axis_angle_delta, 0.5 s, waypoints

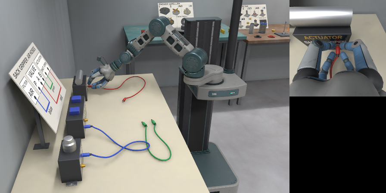R -53 -706 61, -1 -81 -58, -70 42 -57, 28, tips 0 -23 157, 22 0 157, 0 24 157, -24 0 157. Base. Camera 1520 -609 747, -88 13 -45, 14 99 0

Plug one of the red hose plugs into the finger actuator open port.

position: -0.2 1.2 -0.2; rotation: -1.00 0.01 0.08 14.2; gripper: 0.3; thumb: 0.0 1.0 -0.2; index: -1.2 0.0 -0.3; middle: 0.0 -1.1 -0.3; ring: 1.0 0.0 -0.3
base: 0.0 0.0 -0.1
